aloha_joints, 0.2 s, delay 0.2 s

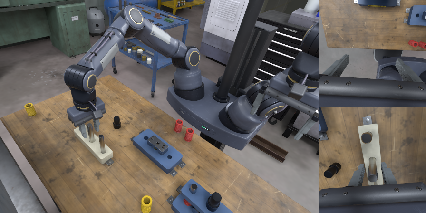R joints 7 53 27 64 -42 75 -65, 606 -171 84, 1 1 -100, 100 1 1, 39. L joints -22 -14 -12 105 -23 92 10, 293 288 291, 0 0 -100, 0 -100 0, 110. Torso joints 536. Base. Camera 806 317 636, -58 -50 -64, -71 70 9
[-0.377, -0.243, -0.209, 1.839, -0.395, 1.602, 0.175, 1.00, 0.119, 0.927, 0.465, 1.113, -0.738, 1.306, -1.137, 0.35, 0.536, 0.000, 0.000, 0.000]

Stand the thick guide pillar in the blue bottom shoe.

[-0.377, -0.244, -0.209, 1.840, -0.395, 1.603, 0.175, 1.00, 0.137, 0.971, 0.440, 1.151, -0.759, 1.221, -1.121, 0.35, 0.536, 0.000, 0.000, 0.000]
